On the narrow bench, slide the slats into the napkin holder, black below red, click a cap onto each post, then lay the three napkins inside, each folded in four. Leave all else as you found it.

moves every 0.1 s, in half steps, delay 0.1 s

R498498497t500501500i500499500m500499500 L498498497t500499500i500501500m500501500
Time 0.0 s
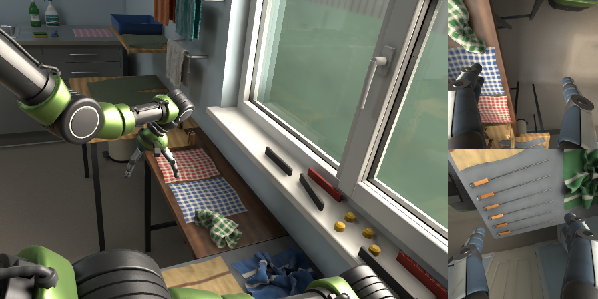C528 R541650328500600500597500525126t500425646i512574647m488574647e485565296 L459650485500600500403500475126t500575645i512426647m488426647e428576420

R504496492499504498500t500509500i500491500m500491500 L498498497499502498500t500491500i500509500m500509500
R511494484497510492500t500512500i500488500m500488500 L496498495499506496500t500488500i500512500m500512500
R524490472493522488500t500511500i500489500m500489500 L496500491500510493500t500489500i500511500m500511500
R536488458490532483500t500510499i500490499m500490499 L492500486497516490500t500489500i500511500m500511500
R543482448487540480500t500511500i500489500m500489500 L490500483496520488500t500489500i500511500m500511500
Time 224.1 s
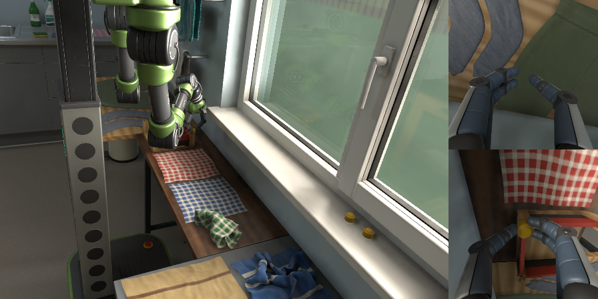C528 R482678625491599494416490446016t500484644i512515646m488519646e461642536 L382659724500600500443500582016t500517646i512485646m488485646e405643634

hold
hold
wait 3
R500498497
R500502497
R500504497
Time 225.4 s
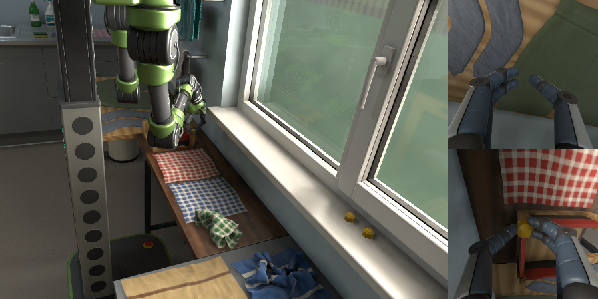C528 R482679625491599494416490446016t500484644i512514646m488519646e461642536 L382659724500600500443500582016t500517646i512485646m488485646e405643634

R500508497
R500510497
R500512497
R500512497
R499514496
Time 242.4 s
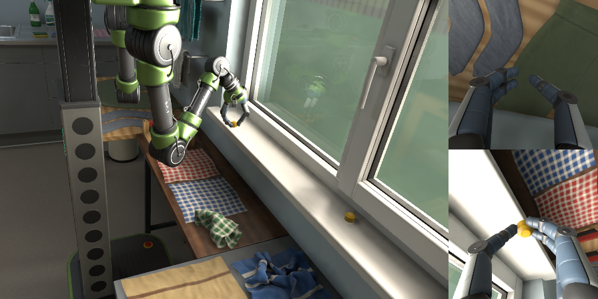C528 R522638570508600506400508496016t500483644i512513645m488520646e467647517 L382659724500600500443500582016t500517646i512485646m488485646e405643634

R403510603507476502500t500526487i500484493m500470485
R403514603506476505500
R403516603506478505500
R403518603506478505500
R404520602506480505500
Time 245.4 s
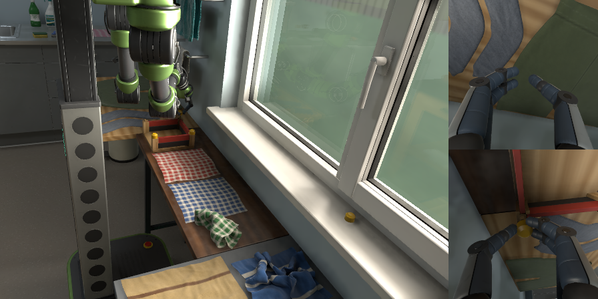C528 R462674666488598514409495458016t500483645i512513645m488519645e455626565 L382659724500600500443500582016t500517646i512485646m488485646e405643634

R507504492500500497500
R504506492
R502506493
R501506494500500500500
R500506497
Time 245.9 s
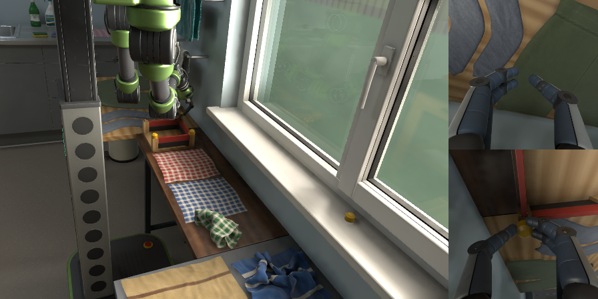C528 R463676665489598514409496458016t500483645i512513645m488519645e455626564 L382659724500600500443500582016t500517646i512485646m488485646e405643634

R500506497
R500506497
R499506498
R499508496
R499510496t500521490i500491497m500475488
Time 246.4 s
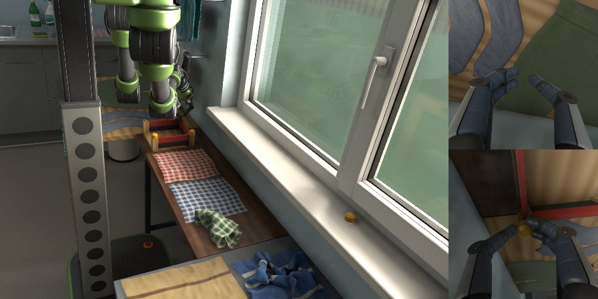C528 R464677666489598514409496458016t500483645i512513645m488519645e455626564 L382659724500600500443500582016t500517646i512485646m488485646e405643634

R499510496t500524488i500489496m500473487
R499498498t500528486i500486495m500471486
Rm500470485
Rt500527487
Ri500486494
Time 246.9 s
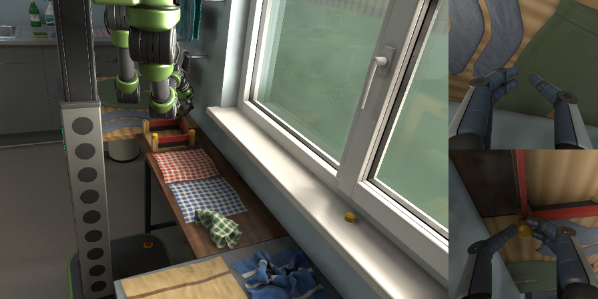C528 R464677666489598514409495458015t500483644i512512645m488519645e455626564 L382659724500600500443500582016t500517646i512485646m488485646e405643634

hold
hold
R499500496t500524489i500488496m500472487
R498500494t500518493i500493498m500476490
R497500492
Rt500520491i500492497m500476489
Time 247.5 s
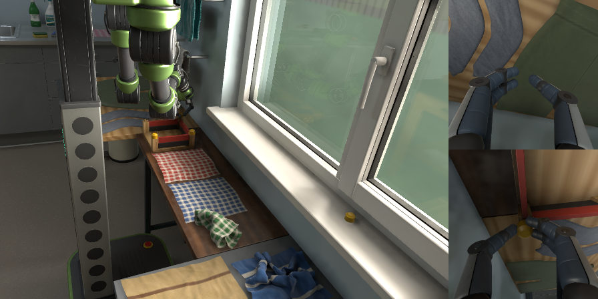C528 R464677665489598514409496458016t500483645i512512645m488519645e455626564 L382659724500600500443500582016t500517646i512485646m488485646e405643634

R498504494t500524489i500490496m500474488
R500504497t500519492i500493497m500477490
R500504497
R500506497
R499506498
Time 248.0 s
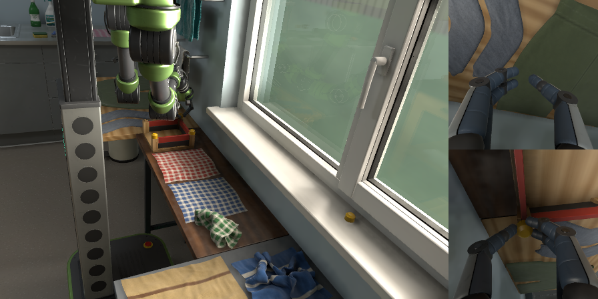C528 R463678665489598513409495458016t500483645i512512645m488519645e455627563 L382659724500600500443500582016t500517646i512485646m488485646e405643634

R499506498
R499506498
hold
Rt500521491i500492497m500476489
R499502496t500524489i500490496m500474488
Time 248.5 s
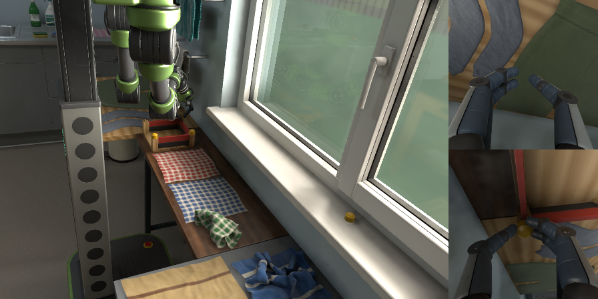C528 R463679665489598514409496458016t500483645i512512645m488519645e455627564 L382659724500600500443500582016t500517646i512485646m488485646e405643634

Rt500526487i500488495m500472486
Rt500528485i500486494m500471485
Rt500527486
hold
R499504496
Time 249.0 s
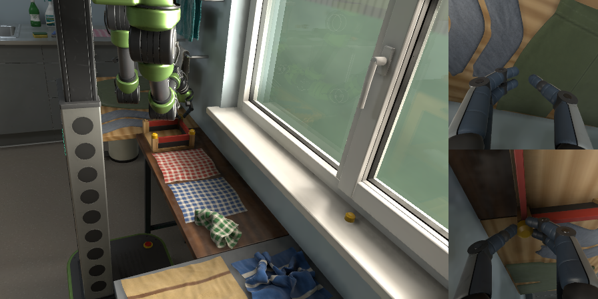C528 R463679665489598514409496458015t500483644i512512645m488519645e455627563 L382659724500600500443500582016t500517646i512485646m488485646e405643634

R499506496
R500508497
R500510497
R500510497
R500512497
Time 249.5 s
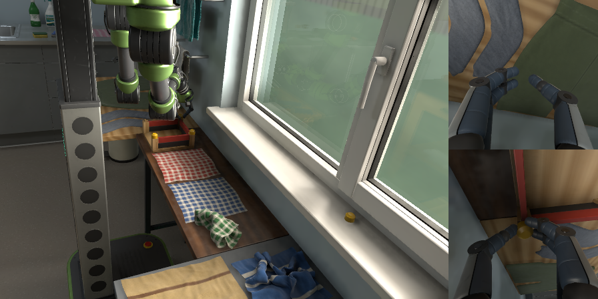C528 R463680665489598514409495458014t500484644i512511644m488520645e455627563 L382659723500600500443500582016t500517646i512485646m488485646e405643634

R500514497
R500516497
R500518497t500526487i500488495
R500520497
hold
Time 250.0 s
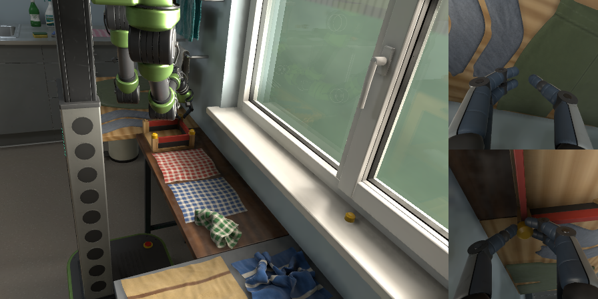C528 R463680665489598514409495458014t500484644i512511644m488520644e455627564 L382659723500600500443500582016t500517646i512485646m488485646e405643634

Rt500528485i500484493m500476492
hold
hold
R499512496
R499506496
R499500496
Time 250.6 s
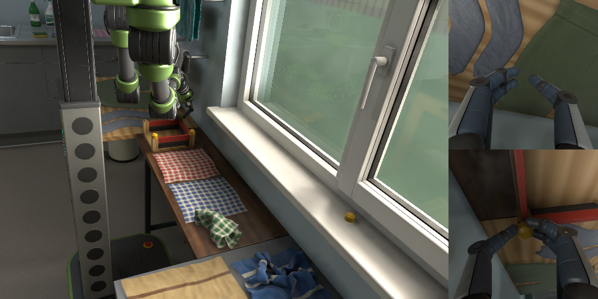C528 R463680665488598514409495458015t500484644i512512643m488520646e455626564 L382659723500600500443500582016t500517646i512485646m488485646e405643634

R499496496
R499494496
R498492497i500483493m500474490
R498492497
hold
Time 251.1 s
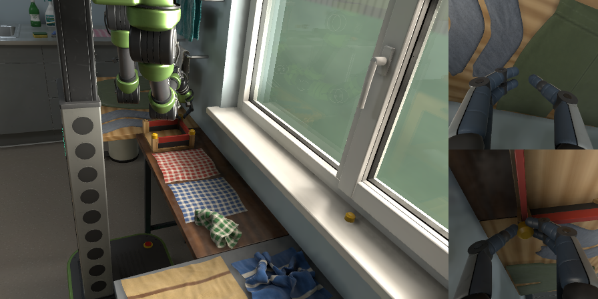C528 R463680665488598513409495458015t500484644i512512644m488521646e455627564 L382659724500600499443500582016t500517646i512485646m488485646e405643634

hold
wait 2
R500498497t500514494i500491497m500486496
R500500497t500499500i500499500m500499500
Rt500499500i500501500m500501500
R499500498t500498500i500503500m500503500
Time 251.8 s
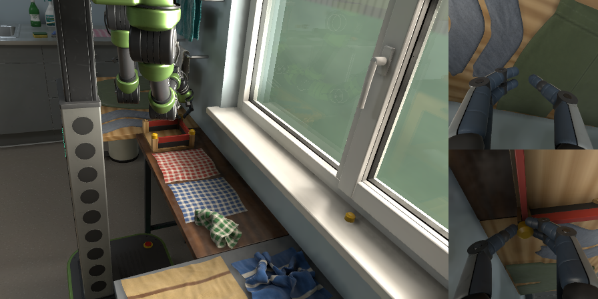C528 R463680665488598513409495458017t500482644i512512644m488522646e455627563 L382659724500600500443500582016t500517646i512485646m488485646e405643634

Rt500498500i500505500m500503500
Rt500495500i500509501m500504500
Rt500493501i500511502m500503500
Ri500508502m500499500
R499496496t500494501i500507501m500502500
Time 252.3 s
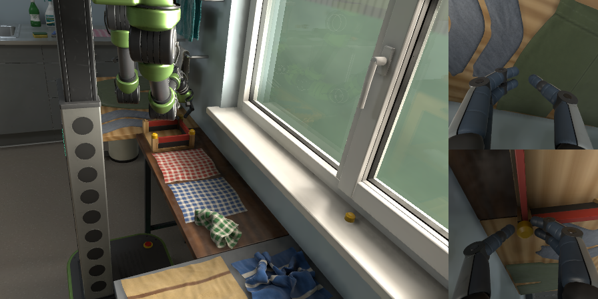C528 R463680665489598514409495458031t500476645i512522646m488526647e455627563 L382659724500600500443500582016t500517646i512485646m488485646e405643634

R500478493t500494500i500507500m500504500
R498456487t500495500i500505500
R493436458502502499500
R488424424503506498500
R495418396510512493500
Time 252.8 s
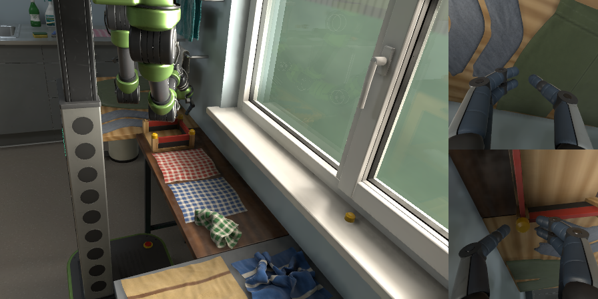C528 R463673662489598514409496459043t500469645i512529646m488530647e455628562 L382659724500600499443500582016t500517646i512485646m488485646e405643634

R507416382515518486500
R521418379518522484500
R533420380517524482500
R547426382515524486500
R560432387510522490500
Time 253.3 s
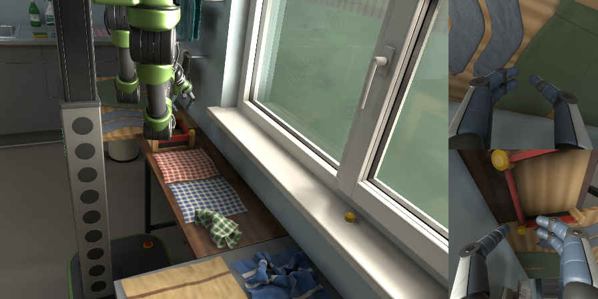C528 R466657641500597525405508470043t500469645i512529646m488530647e454639544 L382659723500600500443500582016t500517646i512485646m488485646e405643634

R573440387506520495500
R583446390502518499500
R588452391498516501500
R592456393497512502500
R593462395494510502500
